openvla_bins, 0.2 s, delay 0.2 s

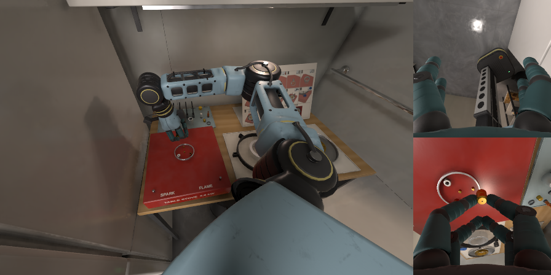R -99 -11 557, 24 54 80, -6 -82 57, 9, tips 19 -13 131, 19 13 131, -19 6 129, -19 -5 129. L -376 443 -55, -1 73 68, -28 -65 70, 112, tips 19 66 131, 19 -66 131, -19 -66 131, -19 66 131. Base. Head -50 47. Camera 1392, 0 -68 -74

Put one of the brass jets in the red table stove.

133 137 129 127 102 101 0 128 128 128 128 128 128 128 128 128 128 128 128 128 128 128 128 128 128 255 128 128 128 128 128 128 128 128 128 128 128 128 128 128 128 128 128
